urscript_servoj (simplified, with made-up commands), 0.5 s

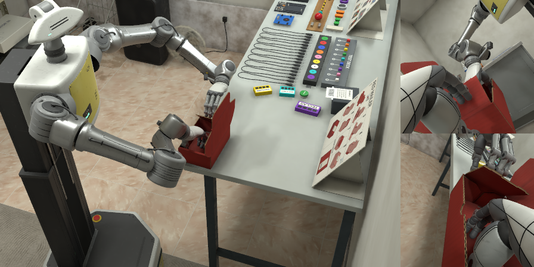R joints 70 19 -105 108 18 -54 82, 464 155 839, 1 0 -100, 64 77 1, 50, tips 13 18 134, 25 85 136, 7 84 135, -11 85 131. L joints 39 64 -74 69 -13 79 52, 516 301 905, -10 -64 -76, 12 76 -64, 54, tips 13 -15 134, 24 -84 135, 6 -87 135, -11 -88 131. Torso joints 789. Base. Camera 741 -1289 2240, -13 73 -67, 99 13 -4
right: servoj([1.2130, 0.3365, -1.8242, 1.8803, 0.3141, -0.9467, 1.4363])
right: rq_move(132)
right: set_thumb([0.013, 0.018, 0.134])
right: set_index([0.025, 0.085, 0.136])
right: set_middle([0.007, 0.084, 0.135])
right: set_ring([-0.011, 0.085, 0.131])
left: servoj([0.6760, 1.1207, -1.2953, 1.1961, -0.2297, 1.3825, 0.9125])
left: rq_move(123)
left: set_thumb([0.013, -0.015, 0.134])
left: set_index([0.024, -0.084, 0.135])
left: set_middle([0.006, -0.087, 0.135])
left: set_ring([-0.011, -0.088, 0.131])
set_torso([0.789])
set_base([0.000, 0.000, 0.0000])

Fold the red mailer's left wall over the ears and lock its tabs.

right: servoj([1.1861, 0.3527, -1.8271, 1.8849, 0.2718, -0.9342, 1.4420])
right: rq_move(127)
right: set_thumb([0.013, 0.016, 0.134])
right: set_index([0.024, 0.083, 0.136])
right: set_middle([0.006, 0.085, 0.135])
right: set_ring([-0.011, 0.084, 0.131])
left: servoj([0.7669, 1.0976, -1.3582, 1.2190, -0.3837, 1.2757, 0.9771])
left: rq_move(114)
left: set_index([0.025, -0.090, 0.136])
left: set_middle([0.007, -0.087, 0.135])
left: set_ring([-0.011, -0.087, 0.131])
set_base([0.000, 0.000, -0.0004])
